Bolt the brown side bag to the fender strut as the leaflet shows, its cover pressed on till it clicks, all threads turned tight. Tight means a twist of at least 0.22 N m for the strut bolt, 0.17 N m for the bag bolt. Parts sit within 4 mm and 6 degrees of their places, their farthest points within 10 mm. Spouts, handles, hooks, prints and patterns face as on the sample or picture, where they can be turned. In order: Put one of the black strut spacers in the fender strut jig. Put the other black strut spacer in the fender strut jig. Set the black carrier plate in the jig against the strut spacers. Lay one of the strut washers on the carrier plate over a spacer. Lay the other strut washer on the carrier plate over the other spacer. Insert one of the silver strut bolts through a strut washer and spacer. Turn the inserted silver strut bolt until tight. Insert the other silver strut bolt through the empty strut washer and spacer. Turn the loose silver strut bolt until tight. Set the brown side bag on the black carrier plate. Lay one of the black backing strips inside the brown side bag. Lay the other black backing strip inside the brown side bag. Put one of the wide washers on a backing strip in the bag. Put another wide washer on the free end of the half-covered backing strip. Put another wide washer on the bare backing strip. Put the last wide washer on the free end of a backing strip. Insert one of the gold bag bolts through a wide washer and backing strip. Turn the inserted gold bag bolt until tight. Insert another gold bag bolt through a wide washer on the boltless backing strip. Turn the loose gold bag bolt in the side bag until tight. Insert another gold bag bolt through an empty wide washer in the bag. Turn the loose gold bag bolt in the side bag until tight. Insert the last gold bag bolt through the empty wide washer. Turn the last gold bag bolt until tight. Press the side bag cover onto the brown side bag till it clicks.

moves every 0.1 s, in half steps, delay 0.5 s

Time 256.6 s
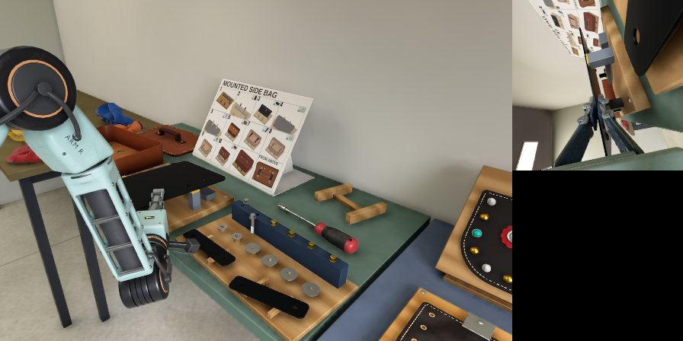C523 R444598436484495599499600505004e432517354

hold
hold
R500502500500500503500
R500504500
R500502500500500503500
hold
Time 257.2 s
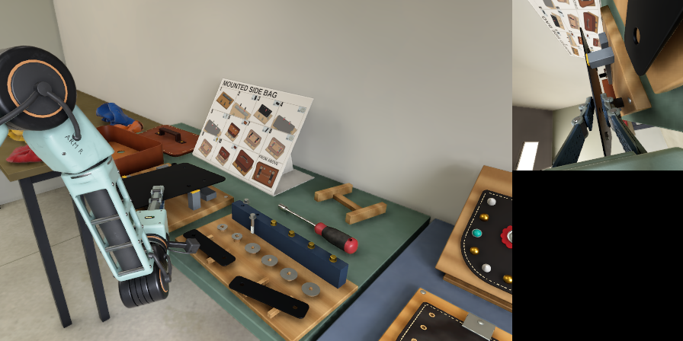C523 R444598436484494599499600506018e433518354

hold
R503500483
R505500463
R509500453
R508500452
R508500449e508496494
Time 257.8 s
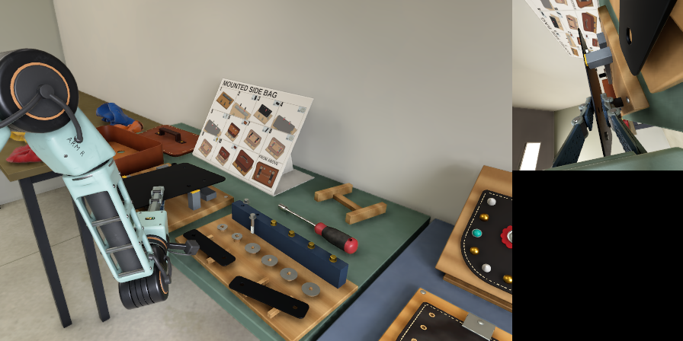C523 R444598436484494599497600506018e433518354

R508496455500500500500
R505486469500506500500
R503472483500514500500
R491458497500522500500
R482450507500530500500
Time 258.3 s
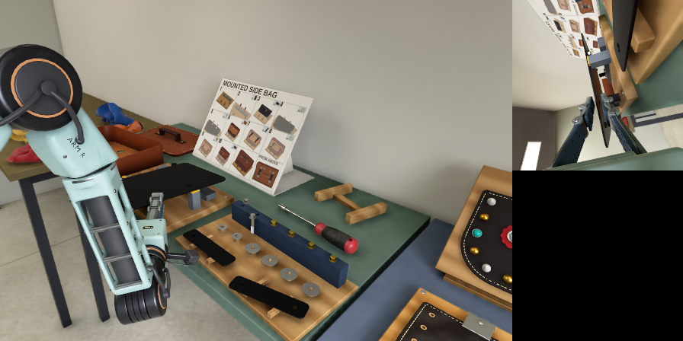C523 R445598427485494599497600506018e436517352

R469458514499534499500e441446492
R456468519497536500500e431460499
R446482520499536501500
R444490520500538500500
R444498523499538499500
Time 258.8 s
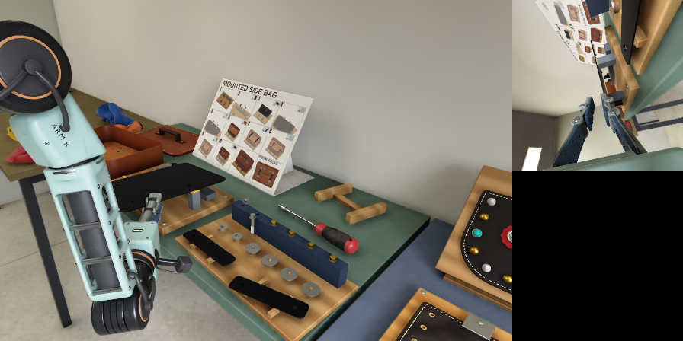C523 R446592420495494600497600505018e434510349

R444500523497538500500
R445500522499538501500
R444500520500538500500
R444502520499536499500
R442502522497536500500
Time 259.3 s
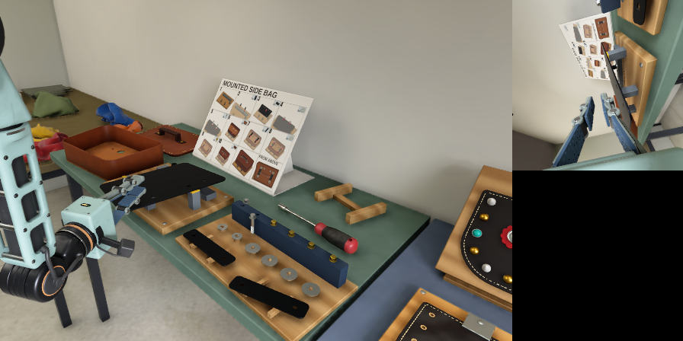C523 R434585425528496596499600505018e417500349

R445500522499536501500
R442502522499538501500
R444508520497536500500
R446514518497534500500e431558522
R456524516500534500500e422562516
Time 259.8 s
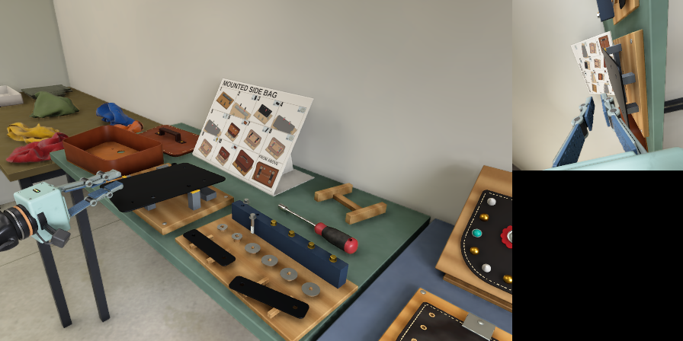C523 R419585430556497583500600503018e401505355

R466532512500532500500e425570514
R483542506500528500500e441572512
R497544503500524500500e453566508
R511532503500516500500e476544505
R517516505500506500500e490518502
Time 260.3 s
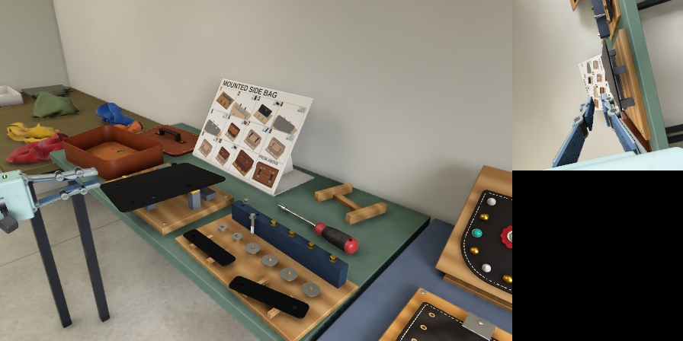C523 R402587436583500556500600500018e385518362

R514506506
hold
R501500501499500501500
hold
R500500500500500500500
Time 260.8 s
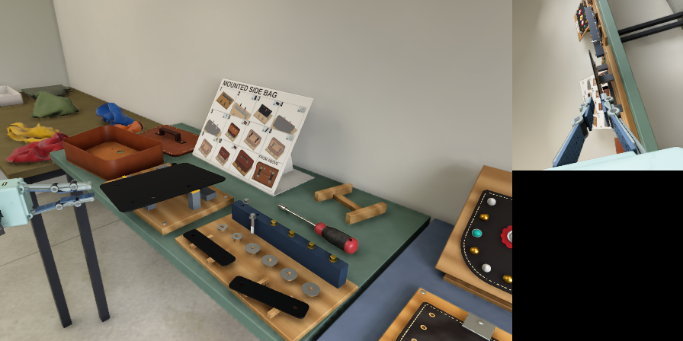C523 R399597438594500533500600499018e370535365

R500500500
R509500503
R520500505501500501500
R524500507
R523500508
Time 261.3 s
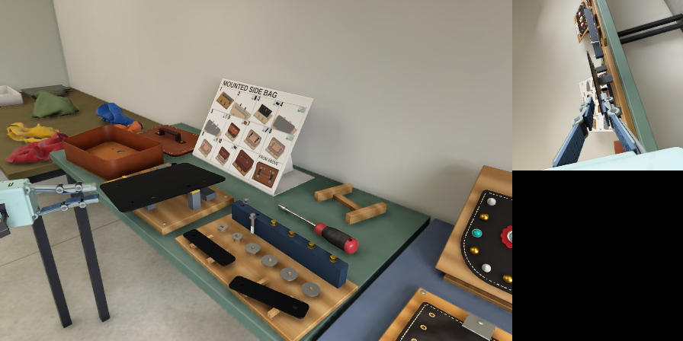C523 R400598439595501532500600499018e370536365

R523500508
R523500508
R523500508
R521500507
R524500507
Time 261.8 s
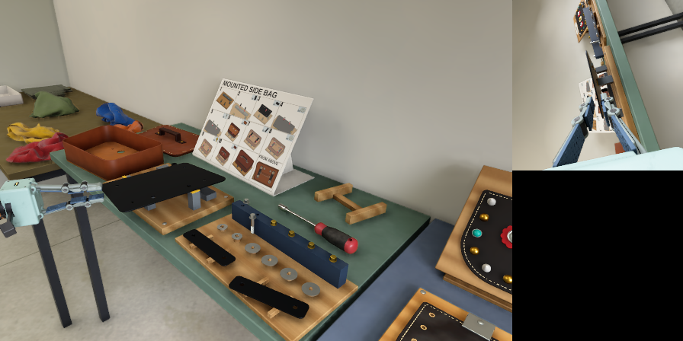C523 R404598439595501532499600500018e372535365

R523498508
R523498508
R521500507
R521500507
R518500507
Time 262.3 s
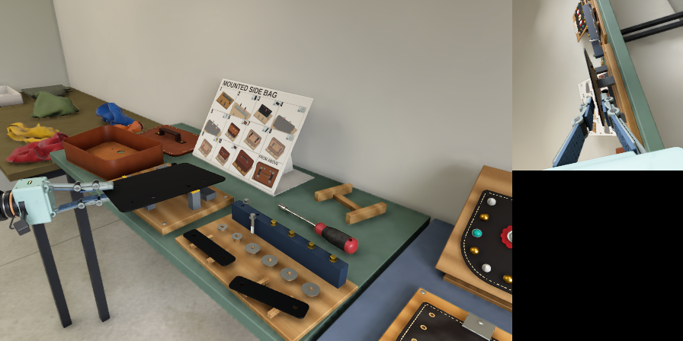C523 R410598442595501532499600500018e375535366

R513500504
hold
hold
hold
R499500501500500500482
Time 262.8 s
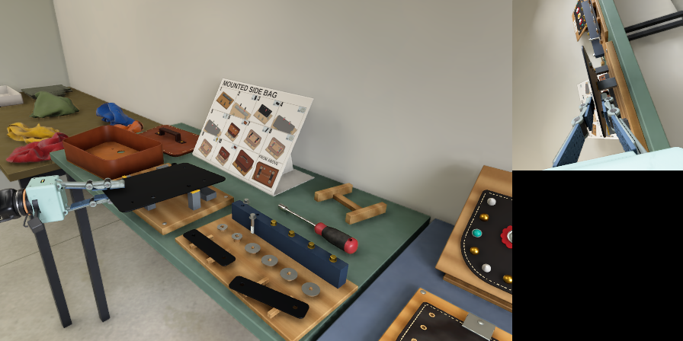C523 R416598444595501532499600500018e378535367

hold
hold
hold
hold
hold
hold
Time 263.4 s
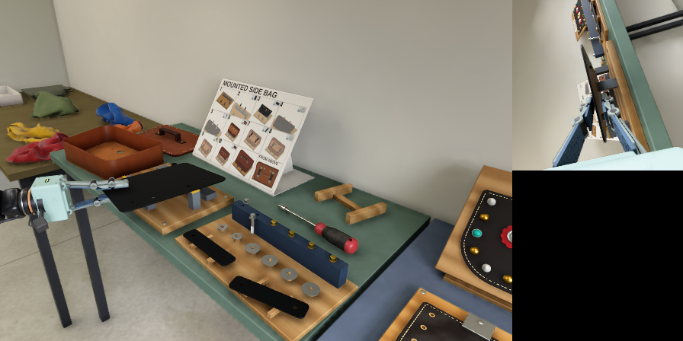C523 R418598444595501532499600500018e379535367

hold
R499480499
R499460499500500497500
R500440500504500496500
R504430499507502490500
R511438500
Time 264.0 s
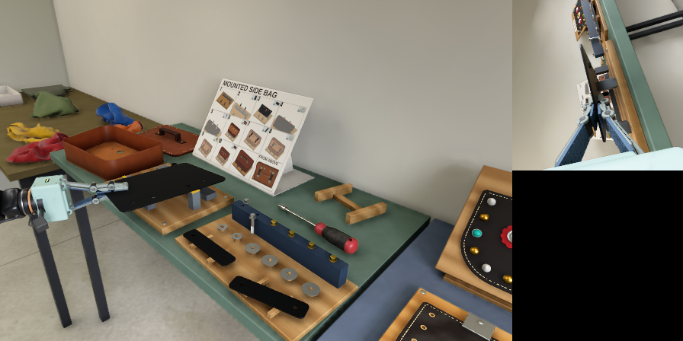C523 R418598444595501532499600500003e379535367

R517456500504498490500
R521472501504488490500
R521484501504478490500
R521490501504472490500
R524492501504470490500
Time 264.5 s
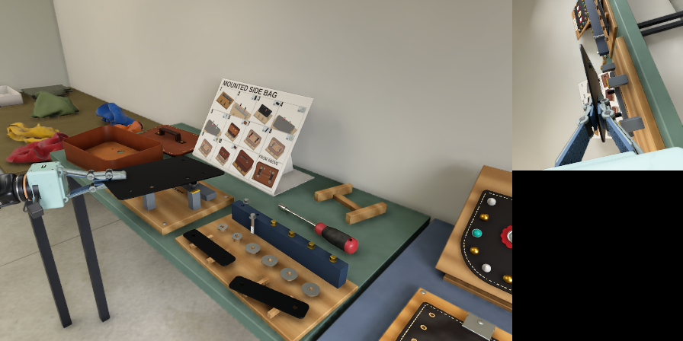C523 R417590445594504533496600498003e380526365

R527492501506470491500
R524492504506470491500
R524490504504468493500
R523490503506468494500
R524492501506468494500
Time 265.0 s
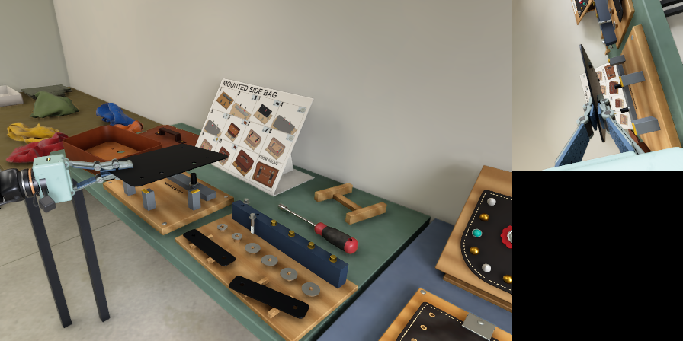C523 R422583445589502545499600499003e385514361

R524492504506468494500
R521492504506466494500
R520492503507466496500
R521492504506466497500
R521490504506468497500
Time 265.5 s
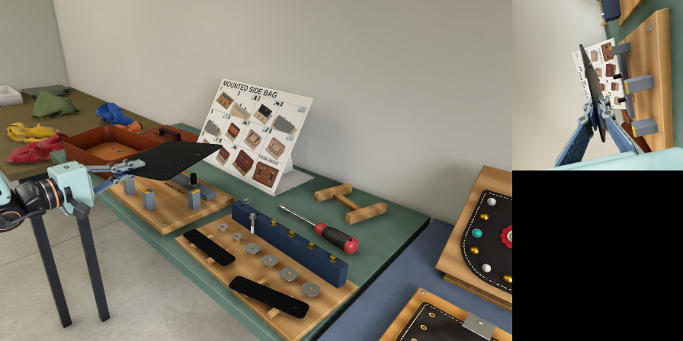C523 R429583446566501575500600498003e394504355

R521490501507468496500
R521492501508468497500
R520494503507466499500
R520490503507466499500
R521490501508466500500
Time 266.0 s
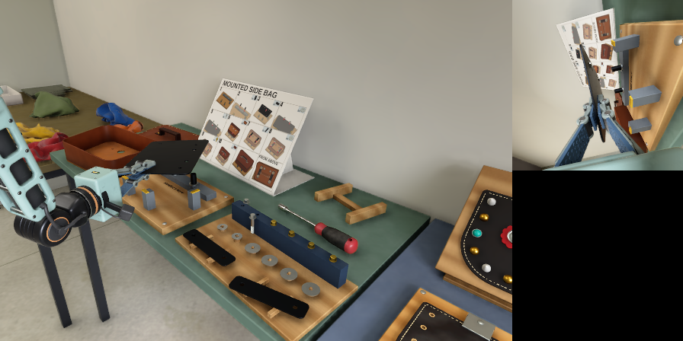C523 R436583447535503594501600497003e406499351

R521492501508468500500
R521494501508466500500e550542509
R518492501508468500500e548548511
R518492501509470503500e545550511
R517492500509476503500e540548511
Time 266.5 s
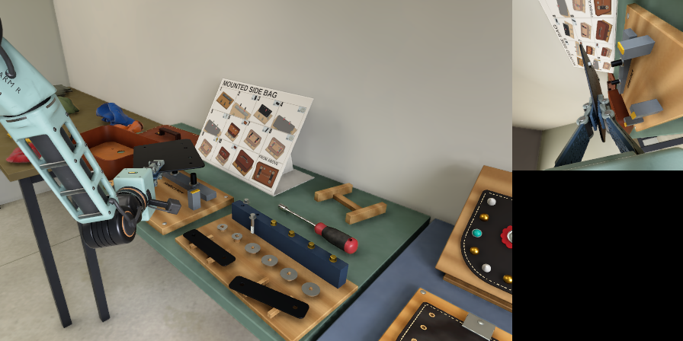C523 R442583448499505600503600495003e420500348

R517502500509488503500e533546512
R517516500
R510524501
R501524499509500503500
R499512499
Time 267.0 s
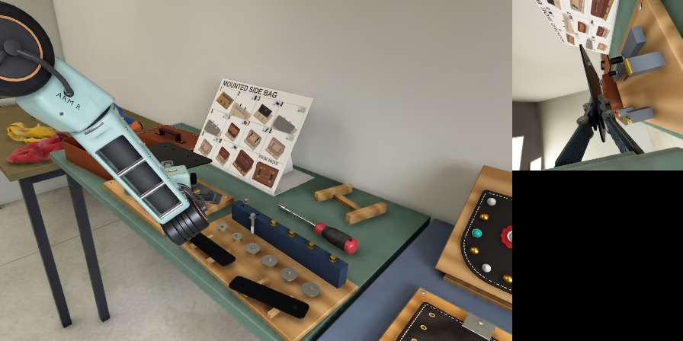C523 R448584448465507593505600495003e432508349

R499500499510498507500
R500490500510500507500
hold
R500494497509500506500
R497492497510498507500
